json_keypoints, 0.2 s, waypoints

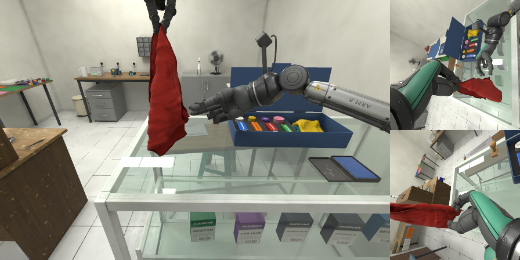R 547 -3 209, -20 95 -26, 90 7 -43, 34, tips 15 22 124, 23 72 125, 6 71 125, -10 40 66, -21 40 59. L 558 72 388, 14 11 -98, -63 78 0, 0, tips 15 -40 125, 24 -49 125, 6 -49 125, -10 -43 56, -22 -41 51. Base. Head 0 23. Camera 129 0 367, 89 0 -46, 0 -100 0
{"right": {"points": [570.9, -116.7, 240.0, 523.1, -5.0, 220.8, 571.7, -1.2, 197.8], "thumb": [15.2, 22.4, 124.4], "index": [23.2, 71.6, 125.4], "middle": [6.3, 71.0, 125.4], "ring": [-10.0, 40.4, 66.3], "little": [-21.0, 39.6, 59.3]}, "left": {"points": [540.6, 58.3, 506.5, 551.6, 79.6, 388.5, 564.2, 64.1, 388.5], "thumb": [14.8, -40.2, 125.2], "index": [23.8, -49.5, 125.4], "middle": [6.0, -48.6, 125.4], "ring": [-10.5, -43.3, 55.7], "little": [-21.9, -41.4, 50.9]}, "base": [0.0, 0.0, 0.000], "head": [-0.002, 0.402]}

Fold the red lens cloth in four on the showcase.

{"right": {"points": [567.9, -101.9, 237.4, 520.1, 9.8, 218.2, 568.8, 13.6, 195.2], "thumb": [14.9, 21.7, 124.0], "index": [23.2, 71.8, 125.5], "middle": [6.3, 71.2, 125.4], "ring": [-10.1, 40.4, 66.4], "little": [-20.7, 39.6, 59.3]}, "left": {"points": [540.5, 58.5, 506.1, 551.6, 79.8, 388.1, 564.2, 64.2, 388.1], "thumb": [16.1, -56.3, 119.8], "index": [21.5, -40.8, 122.5], "middle": [5.7, -42.4, 122.1], "ring": [-10.7, -43.6, 55.4], "little": [-21.4, -41.4, 50.9]}, "base": [0.1, -0.1, 0.000]}
